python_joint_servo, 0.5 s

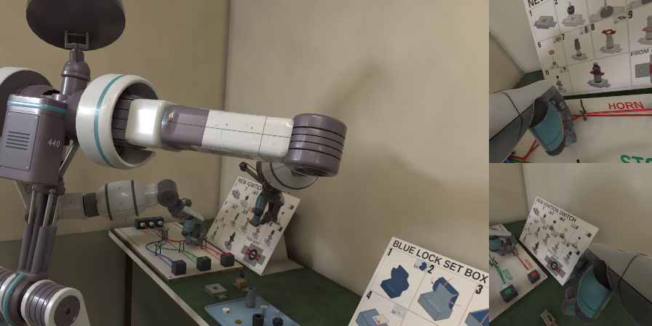R joints 90 96 -97 131 59 -40 62, 482 -391 1005, -3 32 -95, 99 -13 -8, 9, tips 24 37 133, 26 79 135, 9 54 93. L joints 46 23 -54 99 22 -70 52, 663 -51 815, -8 -18 -98, -99 14 5, 0, tips 25 -48 133, 28 -65 135, 9 -56 78. Torso joints 540. Base. Camera -975 -980 1481, 90 41 -17, 42 -91 6
right.servo_j([1.565, 1.672, -1.697, 2.287, 1.023, -0.702, 1.083])
right.gripper.move(0.009)
right.move_thumb(0.024, 0.037, 0.133)
right.move_index(0.026, 0.079, 0.135)
right.move_middle(0.009, 0.054, 0.093)
left.servo_j([0.809, 0.396, -0.942, 1.724, 0.376, -1.214, 0.902])
left.gripper.move(0.000)
left.move_thumb(0.025, -0.048, 0.133)
left.move_index(0.028, -0.065, 0.135)
left.move_middle(0.009, -0.056, 0.078)
torso.move(0.540)
base.move(0.000, 0.000, 0.000)

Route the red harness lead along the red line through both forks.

right.servo_j([1.565, 1.671, -1.697, 2.288, 1.022, -0.703, 1.085])
right.move_thumb(0.024, 0.036, 0.133)
right.move_middle(0.009, 0.055, 0.093)
left.servo_j([0.804, 0.379, -0.945, 1.737, 0.314, -1.298, 0.977])
left.move_thumb(0.025, -0.055, 0.129)
left.move_index(0.029, -0.058, 0.131)
